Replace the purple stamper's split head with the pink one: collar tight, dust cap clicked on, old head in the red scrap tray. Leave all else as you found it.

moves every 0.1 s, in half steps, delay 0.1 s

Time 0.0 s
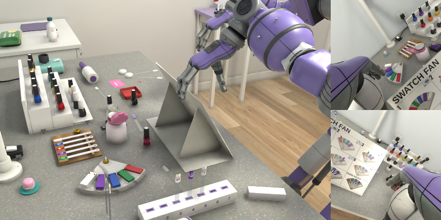C529 R549593537500600500402500479096t515488623i521606624m504606625r487607622e624574588 L526590439500600500598500521096t515512623i521394624m504394625r487393622e584562379

hold
L507498493502508504500
L520496483507520511500
L531492476512528515500
L538490469512530515500
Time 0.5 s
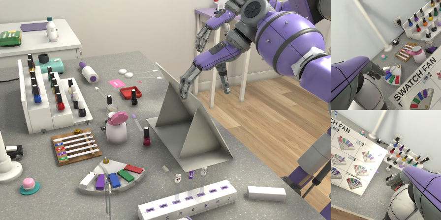C529 R549593537500600500402500479096t515488623i521606624m504606625r487607622e624574588 L527589437496600503599503514096t515512623i521394624m504394625r487393622e588563374

L542490467512530515500
L542490467512530517500
L544490464512530517500
L544490464512530515500
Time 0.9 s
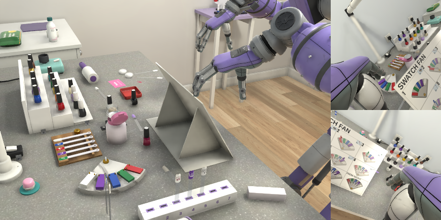C529 R549593537500600500402500479096t515488623i521606624m504606625r487607622e624574588 L537587430485598515598517489096t515512623i521394624m504394625r487393622e604564360

L544490464512530515500
L542490467512530515500
L542490467512530515500
L542490465512530515500
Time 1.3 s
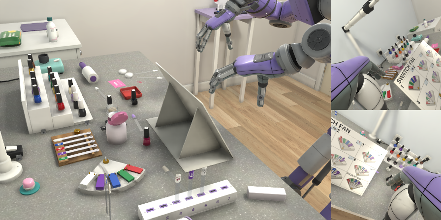C529 R549593537500600500402500479096t515488623i521606624m504606625r487607622e624574588 L546584423478594527591530469096t515512623i521394624m504394625r487393622e626560348

L542490465512532515500
L540490465512530515500
L538492465512528513500
L532492468512526513500
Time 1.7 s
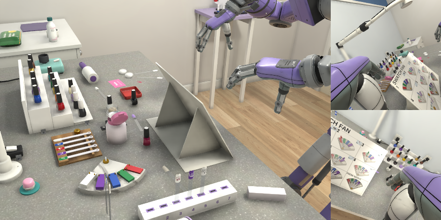C529 R549593537500600500402500479096t515488623i521606624m504606625r487607622e624574588 L555582416475588539577543453096t515512623i521394624m504394625r487393622e645551344

L531492470512526513500
L531494472512528513500
L529492474512528515500
L520492483510522513500
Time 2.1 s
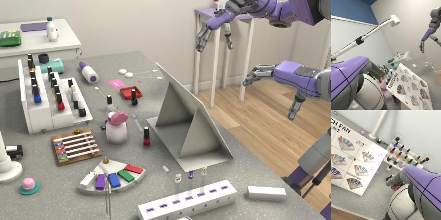C529 R549593537500600500402500479096t515488623i521606624m504606625r487607622e624574588 L562580410476582551563554443096t515512623i521394624m504394625r487393622e655545344

L511496491505514507500
L507498495505512505500
L507498495505512505500
L509500493505512505500
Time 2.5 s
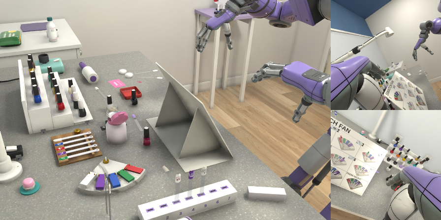C529 R549593537500600500402500479096t515488623i521606624m504606625r487607622e624574588 L565579408477578558552560440096t515512623i521394624m504394625r487393622e656544344

L509498491505514505500e494508501
L513498488507520511500e492528499
L513498488510522513500e495562505
L511502489507518509500
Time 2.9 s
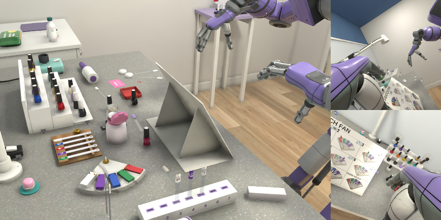C529 R549593537500600500402500479096t515488623i521606624m504606625r487607622e624574588 L567578407479575563542565437096t515512623i521394624m504394625r487393622e655546344

hold
hold
hold
hold
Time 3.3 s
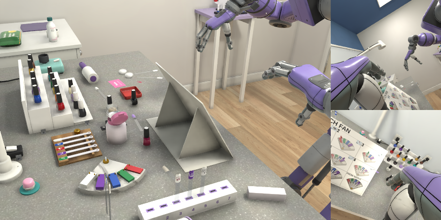C529 R549593537500600500402500479096t515488623i521606624m504606625r487607622e624574588 L568578405480573566536568436096t515512623i521394624m504394625r487393622e655553345

hold
R500508500e498514496 L500510500e502520502
R500526502500500498500e492548487 L500526500502500498500e503562508
R500548502501500496500e490568483 L500540502e504608514
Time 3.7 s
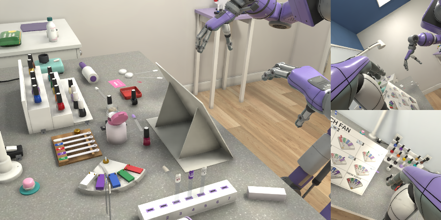C529 R549594537501600500402501479096t515488623i521606624m504606625r487607622e624575588 L568580405481573566536568436096t515512623i521394624m504394625r487393622e655555345

R500566500501500494500e495562491 L500548500e501636524
R502578500501500492500e501552496 L500556498e496646533
R504572501501500492500e504544498 L500552500e492630533
R504558501501500494500e500538500 L500542500e489602528
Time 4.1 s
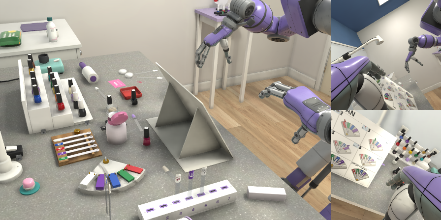C529 R550609537506600501402506479096t515488623i521606624m504606625r487607622e624588585 L568591405481572567537568437096t515512623i521394624m504394625r487393622e655582350

R502554502501500494500e498538500 L500538500e487592526
R502548500501500496500e498536500 L500536500e485588528
R502540500e496534500 L498532500498500502500e481584527
R502522500500500498500e494526503 Le481568523
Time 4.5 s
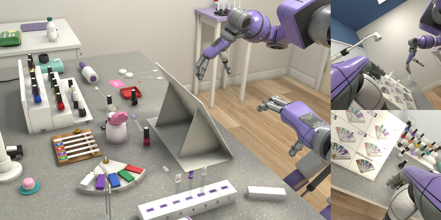C529 R550619537510600502403510479096t515488623i521606624m504606625r487607622e624597585 L568598405481572566537568436096t515512623i521394624m504394625r487393622e652603356

L500502500
Le495512507
R500502500
hold
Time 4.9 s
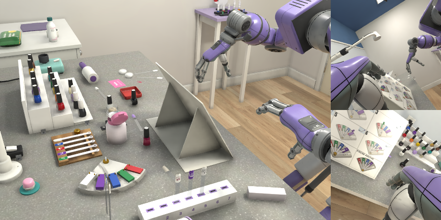C529 R550622537510599502403510479096t515488623i521606624m504606625r487607622e623600585 L568600405480573566536568436096t515512623i521394624m504394625r487393622e649613359

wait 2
Ri501500500r500489501
Ri502500500m501500500r500458494
Ri502500500m502500500r502437467
Rm502500500r503450448
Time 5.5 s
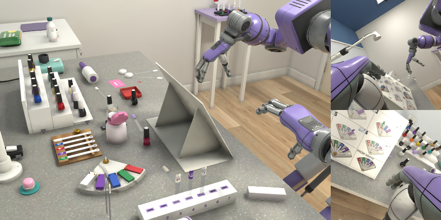C529 R550622537511599502403511479096t515488623i522605624m504606625r487599622e623600585 L568600405480573566536568436096t515512623i521394624m504394625r487393622e649613359

Rr502478458
Rr501496479
Rr500499493
Rr500500495
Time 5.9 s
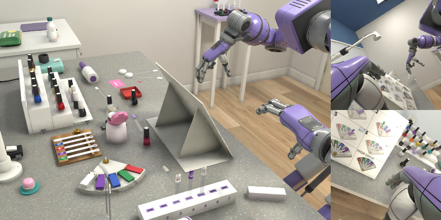C529 R550622537511599502403511479096t515488623i523606624m506606625r490540572e623600585 L568600405480573566536568436096t515512623i521394624m504394625r487393622e649613359

B500499501
Rr500501498 B500496503
B501492505
B501488508
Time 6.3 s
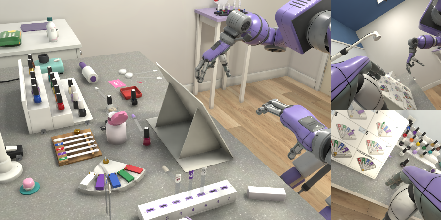C529 R550622537511599502403511479096t515488623i523606624m506606625r490540567e622600586 L568600405480573566536568436096t515512623i521394624m504394625r487393622e649613360

B502485511
L500500502 B502481514
B502478516
B503474519
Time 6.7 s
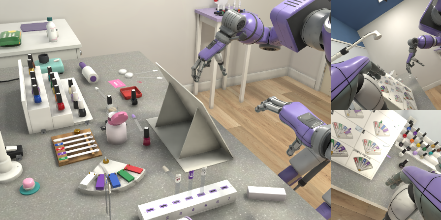C529 R547622540510599502403511476096t515488623i523606624m506606625r490540566e617600591 L568600408478573565538568437096t515512623i521394624m504394625r487393622e651613366

B503471521
B503469523
B504467524
B504466525
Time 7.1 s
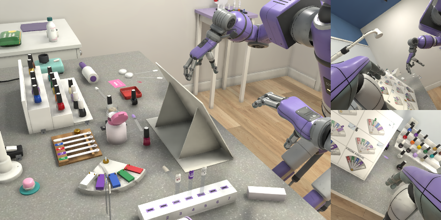C529 R538622545510599503405511470096t515488623i523606624m506606625r490540566e605600600 L568600415474573564542568440096t515512623i521394624m504394625r487393622e654613378

B504464526
B504463527
B505461529
B505461529
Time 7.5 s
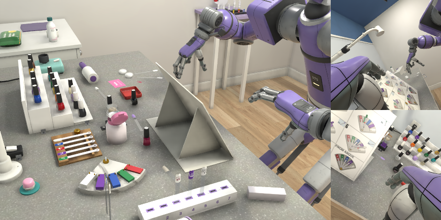C529 R528622550510599503408511462096t515488623i523606624m506606625r490540566e591600611 L568600424469573561547568443096t515512623i521394624m504394625r487393622e656613393

B505461529
B504462527
B504463527
B504464527
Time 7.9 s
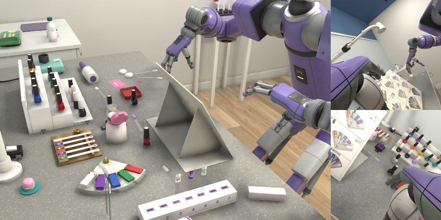C529 R515622555510599504412511455096t515488623i523606624m506606625r490540566e573600621 L566600433464573559551568447096t515512623i521394624m504394625r487393622e657613409

B504466525
B504468523
B503470521
B503472520
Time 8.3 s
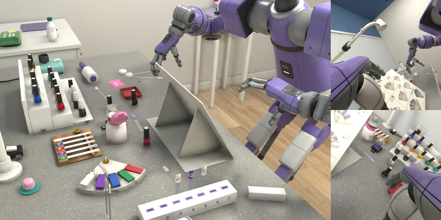C529 R504622559510599505415511448096t515488623i523606624m506606625r490540566e557600629 L565600441460573556555568452096t515512623i521394624m504394625r487393622e657613424

B502475519
B502478517
B502482513
B502486510
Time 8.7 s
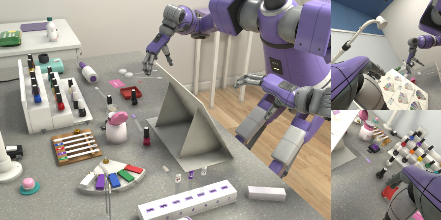C529 R496622561509599505418511443096t515488623i523606624m506606625r490540566e544600634 L563600446457573553558568455096t515512623i521394624m504394625r487393622e656613435

B501490508
B500493505
hold
hold
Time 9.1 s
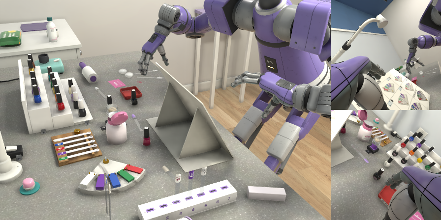C529 R492622562509599506420511441096t515488623i523606624m506606625r490540566e539600636 L562600449455573552559568456096t515512623i521394624m504394625r487393622e655613440

hold
hold
hold
hold
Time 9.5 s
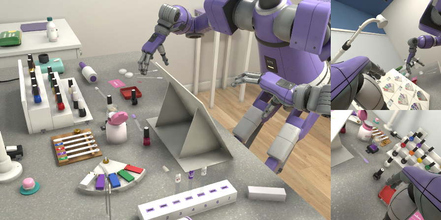C529 R492622562509599506420511441096t515488623i523606624m506606625r490540566e539600636 L562600449455573552559568456096t515512623i521394624m504394625r487393622e655613440

hold
R500500496
R499500490498500498500
R500500486e489506493
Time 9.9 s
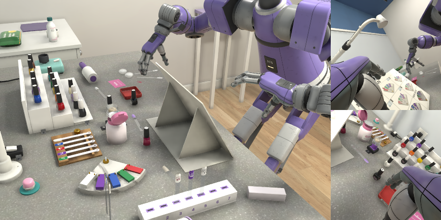C529 R492622561509599506420511441096t515488623i523606624m506606625r490540566e539600636 L562600449455573552559568456096t515512623i521394624m504394625r487393622e655613440

R500498482498498498500e484508488
R499498476496498499500e482506488
R499498472496500499500e478504487
R500498468496500497500e474504483
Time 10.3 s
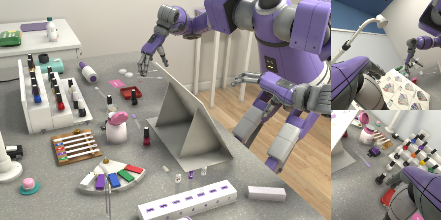C529 R492622558510599504421510440096t515488623i523606624m506606625r490540566e535601634 L562600449455573552559568456096t515512623i521394624m504394625r487393622e655613440

R500496466496498497500e469500482
R500494464496498497500e467502478
R501494462496500497500e467500478
R501494460496500499500e465496478
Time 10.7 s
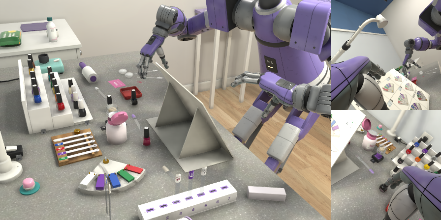C529 R492621550513599501421511439096t515488623i523606624m506606625r490540566e528601630 L562601449455573552559568456096t515512623i521394624m504394625r487393622e655613440

R499492462498500498500e463494476
R499490462e461490475
R498490464e463484476
R496490468500502498500e465480480
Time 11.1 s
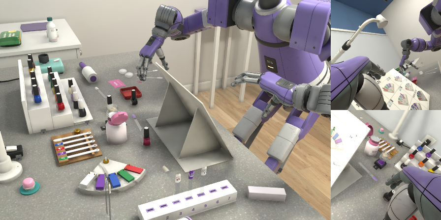C529 R492619541514599500421511439096t515488623i523606624m506606625r490540566e520599624 L562600449455573552559568456096t515512623i521394624m504394625r487393622e655613440

R496488470502504500500e463474478
R493488475504506501500e463470478
R490488481504510501500e468468482
R488488485504512501500e470464486
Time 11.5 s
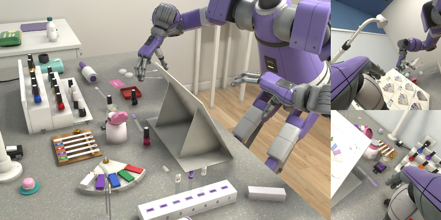C529 R491617535514599502419513443096t515488623i523606624m506606625r490540566e512593619 L562601449455573552559568456096t515512623i521394624m504394625r487393622e655613440

R485488492504512503500e474456489
R482488498507514505500e479456493
R478488503507518505500e481454494
R477488507507520505500e483456494
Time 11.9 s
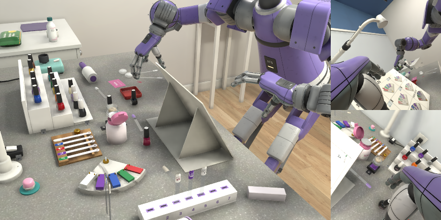C529 R487614534512599505413513452096t515488623i523606624m506606625r490540566e506585616 L562600449455573552559568456096t515512623i521394624m504394625r487393622e655613440

R476488515505520505500e492460501
R472488520505522507500e495458505
R471488524505524507500e497460504
R471486528503526506500e503464510
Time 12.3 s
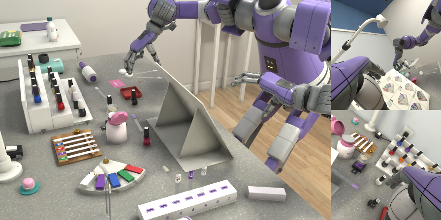C529 R481612537508599507406510468096t515488623i523606624m506606625r490540566e504576616 L562600449455573552559568456096t515512623i521394624m504394625r487393622e655613440

R471486530503526506500e503466510
R472488534501528506500e508468513
R476490533501526506500e508476513
R474490535501526506500e508474513
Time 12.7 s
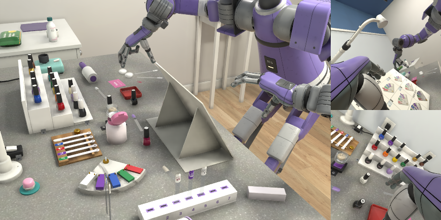C529 R475609544505600507401506488096t515488623i523606624m506606625r490540566e504569618 L562600449455573552559568456096t515512623i521394624m504394625r487393622e655613440

R478492533499526506500e508480513
R480490533497526506500e509486511
R482494532499522504500e510492513
R484496530498520502500e512490513 Le500502502
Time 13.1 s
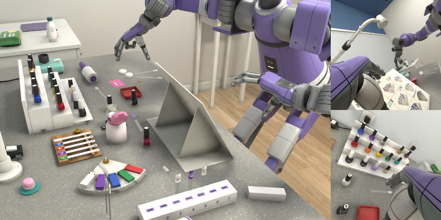C529 R470607551502600505400502507096t515488623i523606624m506606625r490540566e507564621 L562600449455573552559568456096t515512623i521394624m504394625r487393622e655613440

R485496528496520502500e507492511
R487496526496520502500e507496511
R491498523498516502500e509496509
R492498519498514502500e507496507 Le500498500
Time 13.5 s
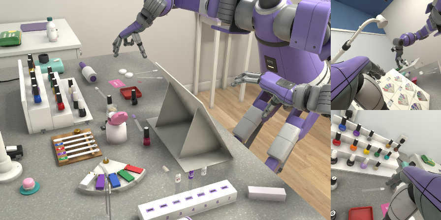C529 R468606556502600503402501520096t515488623i523606624m506606625r490540566e509563624 L562600449455573552559568456096t515512623i521394624m504394625r487393622e655613440

R494500515496512502500e507500507
R496500513498510502500e505502505
R495500511498508500500e504498503 Le500500498
hold
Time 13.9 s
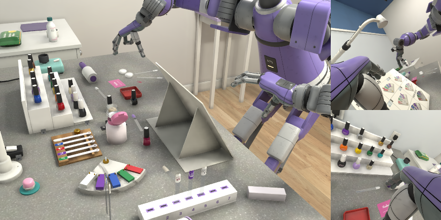C529 R466606560500600501404500529096t515488623i523606624m506606625r490540566e510562626 L562600449455573552559568456096t515512623i521394624m504394625r487393622e655613440

R498500502
hold
hold
R500500496500504500500i500498501
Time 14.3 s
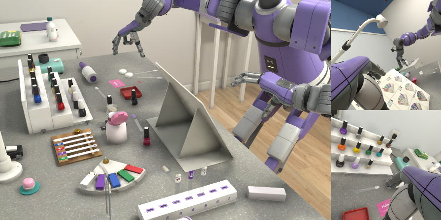C529 R466606561500600500405500530096t515488623i523606624m506606625r490540566e511562626 L562600449455573552559568456096t515512623i521394624m504394625r487393622e655613440

R499506474500514500500t500506501i500491501m500494500
R496512448500526500500t500511501i500486501m500488500
R493518424500532500500t500511501i501488500m500488500e436466407
R490524406500532502500t500512500i501490500m500488500e433464385
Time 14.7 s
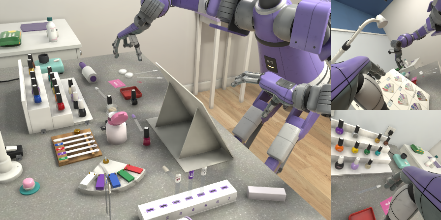C529 R465608553500600500410501543084t515496624i523593626m506598625r490540566e505560619 L562600449455573552559568456096t515512623i521394624m504394625r487393622e655613440

R490524401500532502500t500512500i500490500m500488500
R492524402500532500500t500511500i500495500m500489500
R492524404500532500500t500506500i500496500m500495500
R494524400500532500500t500503500e478492370
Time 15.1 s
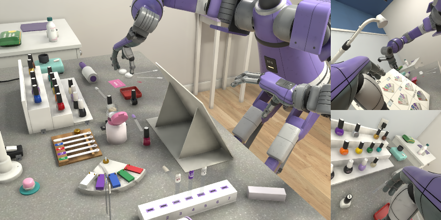C529 R463613532500600500423500563059t515510624i524584626m506584625r490540566e493554593 L562600449455573552559568456096t515512623i521394624m504394625r487393622e655613440

R494526400500532500500t501514499i499492499m500494499r500500498e490490368
R492522402498532502500t500503500i500498500m500498500r500500499e499502377
R491522408498532500500t500498500i500501500r500500501e507506380
R492522418500530500500m500502500r500500501e518508389
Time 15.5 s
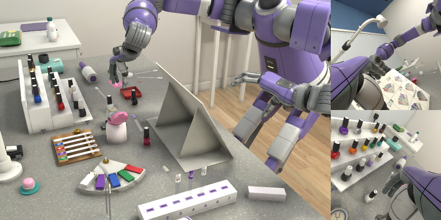C529 R461619511500600500440500580047t515517624i523579625m506580625r490540565e490554565 L562600449455573552559568456096t515512623i521394624m504394625r487393622e655613440

R494516432500530502500e522514403
R496510452498530502500
R497506474498518500500
R499504492
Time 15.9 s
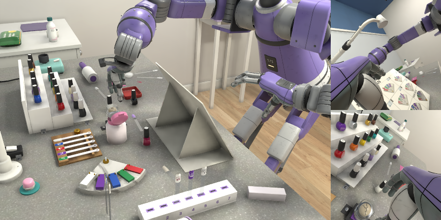C529 R460622498500600500460500592055t515512624i524582625m506582625r490540566e494557544 L562600449455573552559568456096t515512623i521394624m504394625r487393622e655612441

hold
hold
R489520495
R481544490
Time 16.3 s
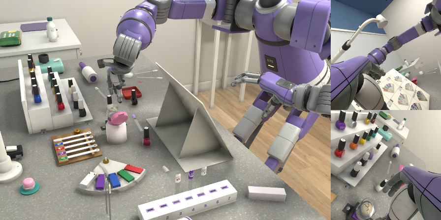C529 R460622497500600500460500592055t515512624i524582625m506582625r490540566e494558543 L562600449455573552559568456096t515512623i521394624m504394625r487393622e655612441

R480556488
R483556490500500502500t500504500i500497500m500498500
R491546495t500509500i500492500m500492500
R498534498t500513500i500488500m500489500
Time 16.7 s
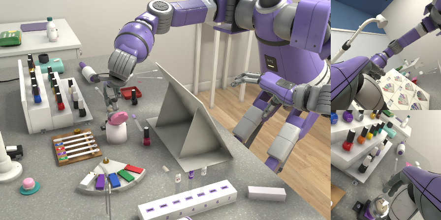C529 R456634495500600500460500592052t515514624i524580625m506580625r490540566e496565537 L562600449455573552559568456096t515512623i521394624m504394625r487393622e655612441

R498518500t500511500i500488500m500489500
Rt500503500i500488500m500489500
Rt501507498i499497499m500498499
Rt503525493i498490497m500492496r500500497
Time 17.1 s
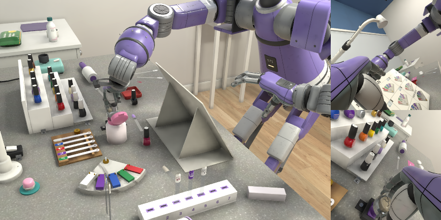C529 R456637495499600500460500592036t515519625i524571626m506571626r490540566e497568536 L562600449455573552559568456096t515512623i521394624m504394625r487393622e655612441

Rt505542484i498484494m500486493
Rt505543483i498480494m499482493r500500497
Rt505543483i497478493m499480493r500500497
Rt504539485i497479494m499481493
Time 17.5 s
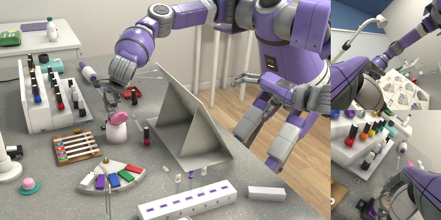C529 R456637495499600500460500592033t516522624i524570625m506571625r490541563e497568536 L562600449455573552559568456096t515512623i521394624m504394625r487393622e655612441

Rt503532489i498483495m500484495r500500497
Rt503536486i498481494m500483493r500501497
Rt504542482i497478493m500480492
Rr500501497
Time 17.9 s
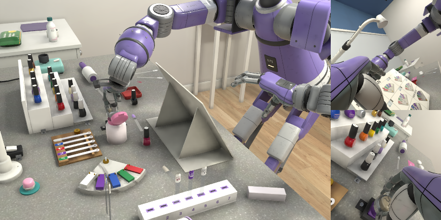C529 R456637495499600500460500592033t516522624i525570625m505571625r490541559e497568536 L562600449455573552559568456096t515512623i521394624m504394625r487393622e655612441

R500502502500496500500
R500502502500474500500r500501498
R500502500500446500500e479476543
R498500502500422500500
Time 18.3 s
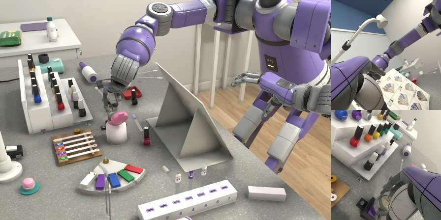C529 R456637495499600500449500586033t518523624i525570625m504571625r490542556e496567538 L562600449455573552559568456096t515512623i521394624m504394625r487393622e655612441

R498500502500406500500e475460574
R498500500500400500500t498541482r500501500
R498500498500396500500
R498500500500398500500e487480586
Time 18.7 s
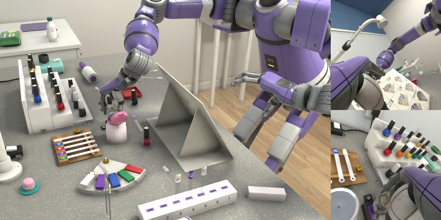C529 R456637495500600500406500534032t519523624i525570625m504569624r490543556e491560553 L562600449455573552559568456096t515512623i521394624m504394625r487393622e655612441

R498502500500398500500t499541483m502482493
R498502500500398500500
R498500502500400500500
R498502502498408500500
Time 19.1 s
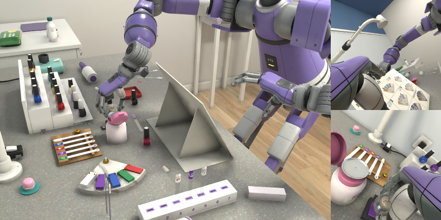C529 R456637495500600501408500460033t515523624i525570625m506571625r490543556e489557571 L562600449455573552559568456096t515512623i521394624m504394625r487393622e656612441

R498502502498416500500
R498502502500426500500e501510526
R498502500500434500500
R498502500500440500500
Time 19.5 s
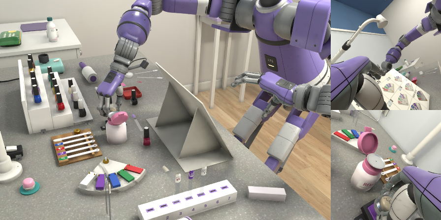C529 R456637495500600501447500415033t514523624i525570625m506571625r490543556e489558580 L562601449455573552559568456096t515512623i521394624m504394625r487393622e656612441

R496502500498444500500
R496502500498454500500t502526492i497487496m500487496
Rt500505499i499498499m500498499
R498502500500506500500t500499500i500501500m500501500
